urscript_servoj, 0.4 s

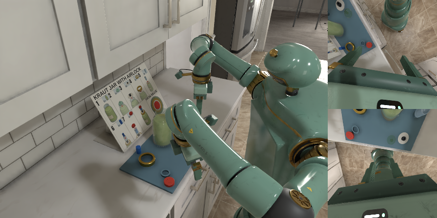R joints 126 36 -86 118 -100 119 -127, 352 -120 1177, 0 0 -100, -14 -99 0, 40. L joints 125 46 -95 105 163 -109 111, 415 163 1175, -14 -27 -95, -28 93 -22, 110. Torso joints 328. Base. Camera 493 724 1730, 0 -84 -55, -100 1 -2
servoj([2.1989, 0.6267, -1.5059, 2.0655, -1.7446, 2.0768, -2.2197]) # right
rq_move(162) # right
servoj([2.1812, 0.8104, -1.6619, 1.8260, 2.8405, -1.9096, 1.9376]) # left
rq_move(0) # left
set_torso([0.328])
set_base([0.000, 0.000, 0.0000])

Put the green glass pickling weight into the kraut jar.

servoj([2.0031, 0.7817, -1.6171, 2.2313, -1.9095, 1.9120, -2.0587]) # right
servoj([2.0006, 0.8573, -1.5848, 1.8928, 2.7500, -1.6239, 1.9930]) # left
set_torso([0.330])
set_base([0.000, 0.000, -0.0001])
